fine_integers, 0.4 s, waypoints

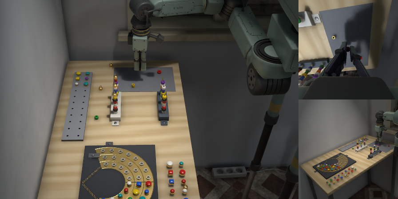R 630 -253 872, 1 -1 -100, -13 -99 1, 8. Camera 652 953 1731, -4 -76 -65, -100 3 2
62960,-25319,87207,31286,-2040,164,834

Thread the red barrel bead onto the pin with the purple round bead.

58594,-18762,93151,31425,-833,-17,0
